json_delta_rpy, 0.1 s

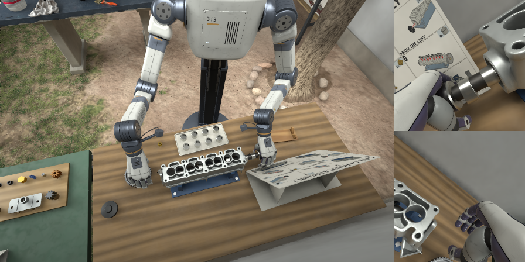R 628 -274 167, 0 0 -100, 96 28 0, 36, tips 15 21 124, 21 72 125, 4 72 125, -12 73 122, -27 75 109. L 492 215 48, 17 -6 -98, -93 -34 -14, 40, tips 15 -19 124, 21 -74 125, 4 -74 125, -13 -74 121, -28 -77 109. Base. Camera 854 -77 950, -49 -1 -87, -4 100 1

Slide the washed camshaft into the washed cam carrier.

{"right": {"grip": 0.38}, "left": {"position": {"x": -1.8, "y": 2.6, "z": 1.1}, "rotation": {"roll": 0.6, "pitch": -0.9, "yaw": 0.0}}}
